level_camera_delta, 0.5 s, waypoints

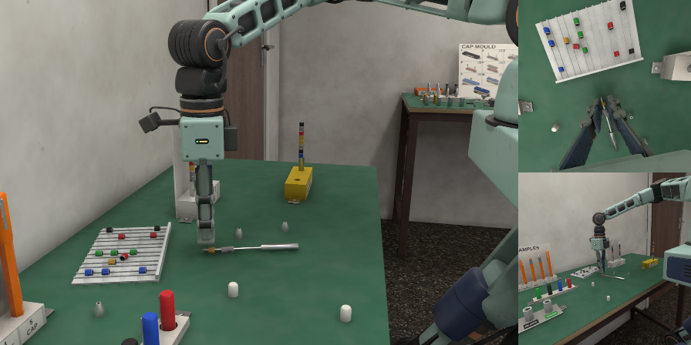R -84 300 689, 0 100 1, -9 -1 100, 14. Base. Camera 340, 0 29 96, 100 0 0

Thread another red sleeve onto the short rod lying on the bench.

R401502542500501500500 B500500500
